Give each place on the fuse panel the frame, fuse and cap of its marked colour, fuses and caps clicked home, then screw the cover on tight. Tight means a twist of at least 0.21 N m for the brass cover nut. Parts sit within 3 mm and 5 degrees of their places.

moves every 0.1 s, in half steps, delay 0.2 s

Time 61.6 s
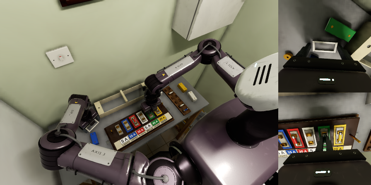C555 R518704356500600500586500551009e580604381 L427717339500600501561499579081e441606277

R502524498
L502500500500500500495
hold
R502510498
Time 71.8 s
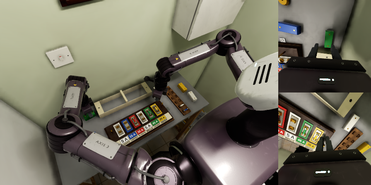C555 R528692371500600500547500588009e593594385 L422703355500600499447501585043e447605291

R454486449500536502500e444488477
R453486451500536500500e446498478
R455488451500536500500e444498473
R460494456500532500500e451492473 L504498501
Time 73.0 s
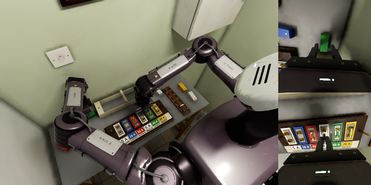C555 R506697349500600500587500550009e568597374 L421706356500600500447500585043e447606292

hold
hold
hold
hold
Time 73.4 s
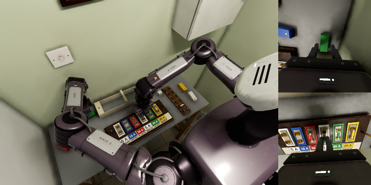C555 R506699349500600500586500550009e568598374 L421706356500600500447500585043e447606292

R504498501 L505496497
hold
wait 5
R504506499 L504514499
R504512499 L504530499
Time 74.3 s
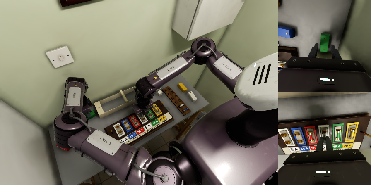C555 R506699349500600500586500550009e568598374 L421705355500600500447500585043e447606291

R502516498 L505534497
R502514498 L503530497
R502512498 L502520498
R504508499 L505510497502500500479
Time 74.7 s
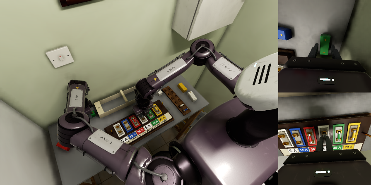C555 R506702349500600500586500550009e568600374 L421713356500600500447500585043e448610293

R504506499
R504504499 L503498497500500500500
R502508498
R502514498 L504498499
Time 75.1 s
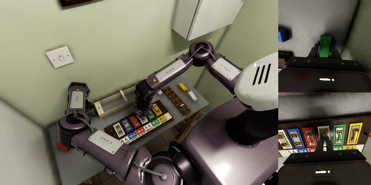C555 R506704349500600500586500550009e568601374 L421714355500600500447500585036e448611293

R502520500
R502526500
hold
hold
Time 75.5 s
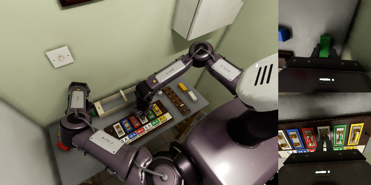C555 R506705349500600500586500550009e567602373 L421714355500600500447500585031e448611293

R504510499
R504504499
R504498499
R504496499
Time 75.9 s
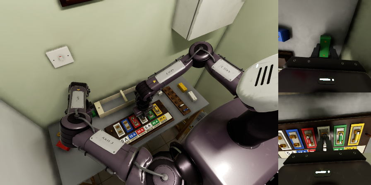C555 R506705349500600500586500550009e567602374 L421714355500600500447500585031e448611293

hold
hold
R502498498500500500511 L503488497
R502500498 L503476497
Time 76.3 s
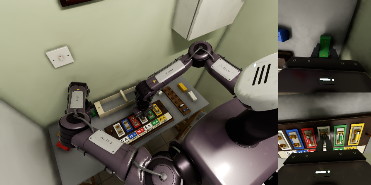C555 R506705349500600500586500550009e567602374 L421714356500600500447500585031e448611293

L504454499
L506436499
L513430499500504500500e495460493
L523434497500510500500
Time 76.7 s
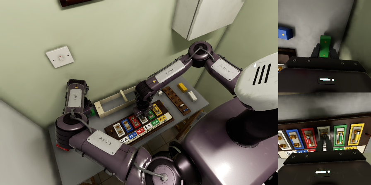C555 R506705349500600500586500550017e567602374 L421705356500600500447500585031e447606291

R504488499 L540448496498516500500
R504472499 L556466498498524500500
R507452506500502500500 L568482499500530500500
R512440511500504500500 L574494498500534500500
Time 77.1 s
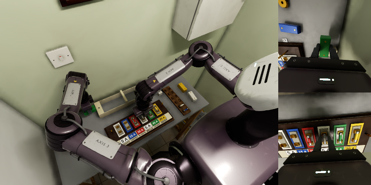C555 R506703349500600500586500550020e568600374 L429694355500600500459500591031e445599287

R522444523500510500500 L578498499500536500500
R535458538502518498500 L580498499500536500500
R545478555500526498500e544484522 L580498499500536500500e508490512
R555496567500532498500 L578498501500536500500
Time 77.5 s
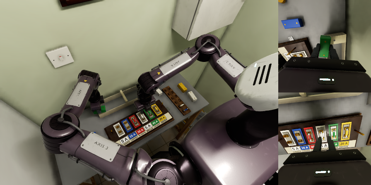C555 R510691354500600501590499543020e575594377 L445694355500600500485500599031e445597286

R561504575501534496500 L578498501500536500500
R562508579501534496500 L580498499500536500500
R563508577501536496500 L579498497500536500500
R563508575501536496500 L579498497500536498500
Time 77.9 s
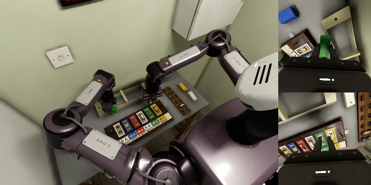C555 R522692371503600500598497519020e588594383 L462694356499600500513500599031e447595289

R562508573500536498500 L578498499500536498500
R563508567500536498500e547504510 L578498499500536500500e523492536
R562508555501536496500 L578500499500536500500e528490541
R557506539501534496500 L576498498500536500500
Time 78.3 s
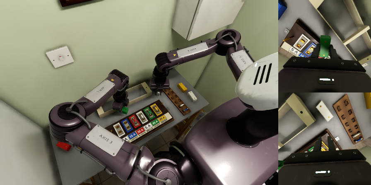C555 R536694387505600499599495491020e601595386 L479694356500600500540500592031e450594294

R557506521499534496500 L576498498500534500500
R554506504498536498500 L576498498500534500500
R554506487500536498500e539502500 L577498496500536500500
R553508475499534496500e531490499 L576498498500536500500
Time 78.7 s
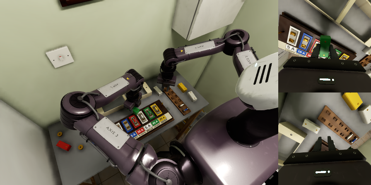C555 R548695393507600497593492464020e611597388 L496694356500600500563500577031e456593303

R549506464498534498500e531496497 L576498498500536500500
R548506457498536498500e542506497 L572500497500534498500
R550508458498536498500e544512495 L556508496500526498500
R548508457497536497500 L537516498500518500500
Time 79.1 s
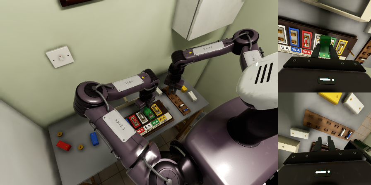C555 R560697386508600494579490440020e621596387 L513694356500600500582500557031e464592311

R548508457497534497500 L517512498
R544510458498532498500
R536518465498528498500
R529524472498522498500
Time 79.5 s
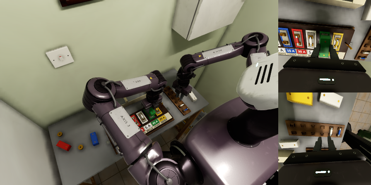C555 R571700378507599490561488421020e632599385 L518696356500600500586500550031e467593314

R520524482498514500500
R510522490498508500500
hold
R499502496
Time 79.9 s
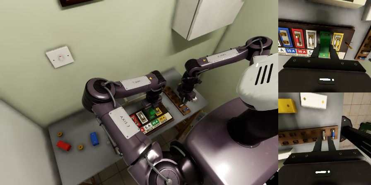C555 R575705374507599488550486415020e636603384 L518696356500600500586500551031e467593314

hold
hold
L500498498
hold
hold
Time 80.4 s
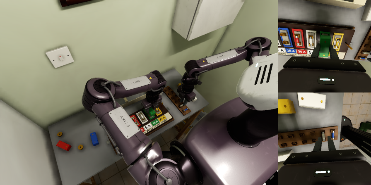C555 R575706374507599488550486415020e636603384 L518696356500600500586500551031e467593314

hold
L497500495
R497500495 L495500495
hold
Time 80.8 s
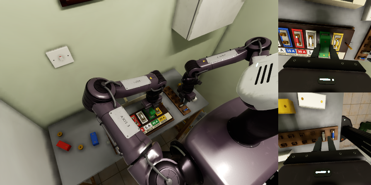C555 R575706374507599488550486415020e636603384 L518696356500600500586500551031e467593314

R497498497 L498498498
hold
R500498498
hold
